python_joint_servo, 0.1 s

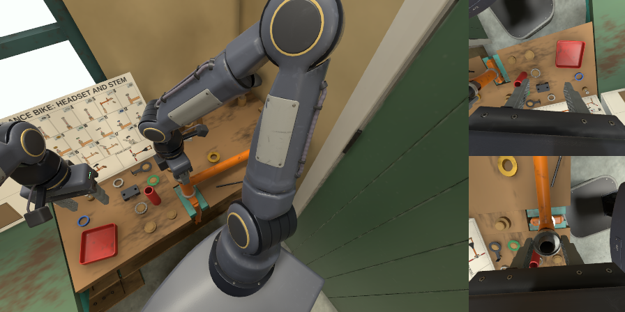R joints 21 12 31 127 -35 51 -39, 331 -207 944, 0 0 -100, -95 30 0, 47. L joints -41 31 -6 96 -15 65 5, 401 -1 1021, 0 0 -100, 61 79 0, 59. Torso joints 511. Base. Camera 16 -56 1512, 34 -43 -84, -78 -62 0
right.servo_j([0.371, 0.214, 0.540, 2.221, -0.604, 0.891, -0.684])
right.gripper.move(0.047)
left.servo_j([-0.710, 0.540, -0.099, 1.681, -0.255, 1.140, 0.093])
left.gripper.move(0.059)
torso.move(0.511)
base.move(0.000, 0.000, 0.000)

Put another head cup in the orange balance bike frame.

right.servo_j([0.404, 0.234, 0.572, 2.228, -0.634, 0.879, -0.658])
right.gripper.move(0.035)
left.servo_j([-0.710, 0.540, -0.099, 1.682, -0.255, 1.139, 0.093])
